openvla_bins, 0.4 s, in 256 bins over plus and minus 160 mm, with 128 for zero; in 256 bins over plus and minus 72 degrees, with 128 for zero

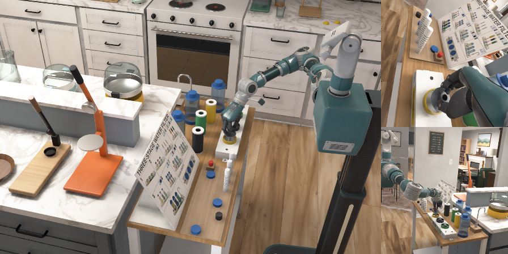R 192 19 2016, -3 80 60, -72 40 -57, 14, tips 14 32 124, 23 58 125, 6 64 125, -10 43 55, -22 42 51. Base. Camera 2185, 2 -80 -60

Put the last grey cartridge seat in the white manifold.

128 134 132 128 128 128 2 128 128 128 128 128 128 128 128 128 128 128 128 128 128 128 128 128 128
